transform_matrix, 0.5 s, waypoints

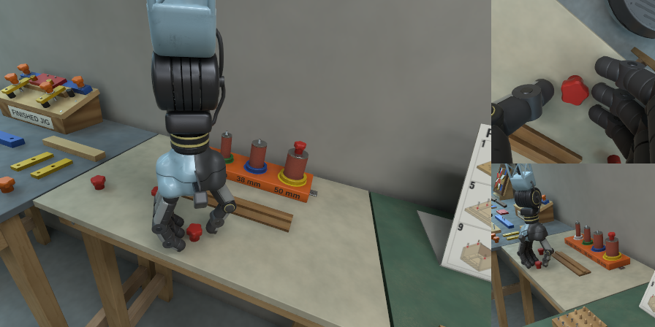R 397 -279 31, 2 -5 -100, -35 93 -5, 41, tips 0 -33 175, 30 31 178, 0 31 178, -30 30 178. Camera 49 -370 384, 87 2 -49, 9 -99 12
matrix: -0.936 -0.353 0.018 0.397 -0.353 0.934 -0.052 -0.279 0.001 -0.055 -0.999 0.031; gripper: 0.041; thumb: 0.000 -0.033 0.175; index: 0.030 0.031 0.178; middle: 0.000 0.031 0.178; ring: -0.030 0.030 0.178

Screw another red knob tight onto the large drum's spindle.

matrix: -0.935 -0.354 0.018 0.398 -0.354 0.934 -0.053 -0.279 0.002 -0.056 -0.998 0.032; gripper: 0.024; thumb: 0.000 -0.024 0.176; index: 0.030 0.021 0.178; middle: 0.000 0.023 0.178; ring: -0.030 0.020 0.178
